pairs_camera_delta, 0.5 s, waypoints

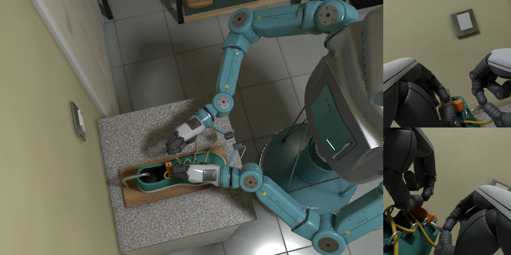R -66 81 1339, -59 72 35, -52 -1 -86, 0, tips 18 39 106, 20 52 107, 6 45 63. L -42 117 1307, -69 -9 72, 72 -8 69, 1, tips 18 -35 106, 18 -59 108, 7 -44 74. Base. Camera 1400, -2 -32 -95

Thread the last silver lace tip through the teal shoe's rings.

R: position x=+0 y=+2 z=-1 thumb thumb_x=+2 thumb_y=+16 thumb_z=-10 index index_x=+2 index_y=-14 index_z=-10 middle middle_x=+0 middle_y=-1 middle_z=+1 | L: position x=-2 y=-5 z=+4 rotation rx=+0.4 ry=+0.2 rz=+0.5 grip=+1 thumb thumb_x=+0 thumb_y=+0 thumb_z=+0 index index_x=+0 index_y=+0 index_z=+0 middle middle_x=+0 middle_y=+0 middle_z=+0 | base forward=+0 left=+0 turn_left=+0.0
